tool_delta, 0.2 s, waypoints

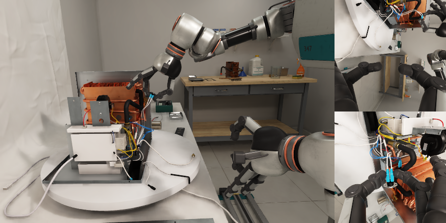R -54 136 732, -49 86 13, -87 -50 -1, 11, tips 0 -16 145, 23 78 145, 0 13 146, -23 78 145. L 145 214 473, -41 30 86, 2 -94 33, 27, tips 0 23 129, 23 -102 130, 0 -22 131, -23 -102 129. Base. Camera 475, -1 26 97, 100 3 0

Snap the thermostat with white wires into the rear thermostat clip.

R521562510500501500489t500507497i500500500m500489495r500501499 L500499500500500500501t500501500i500501500m500500500r500500500 B500500500
